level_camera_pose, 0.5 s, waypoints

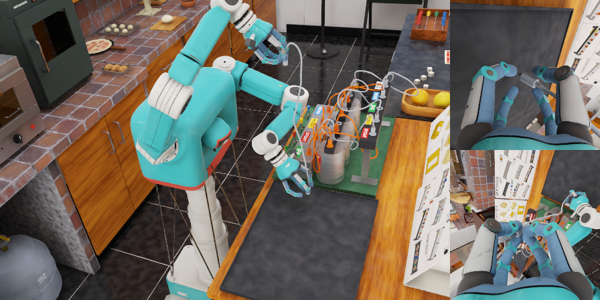R 95 555 1152, 63 76 -15, -40 49 77, 5, tips 0 -14 121, 5 0 117, 0 4 116, -14 0 122. L 160 1058 1169, 58 74 -35, 80 -42 44, 35, tips 0 24 123, 25 0 123, 0 -24 123, -25 0 123. Base. Camera 1138, -7 59 80, 99 11 0
R524639538563576485460549577005t500500500i500500500m500500500r500500500 L540764542558574465580458544035t500500500i500500500m500500500r500500500 B500500500

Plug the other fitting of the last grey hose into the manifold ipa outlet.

R524639538563576485460549577000t501523483i479500483m500480483r531495475 L540764542558574465580458544000t500470485i460500476m500539476r539500476
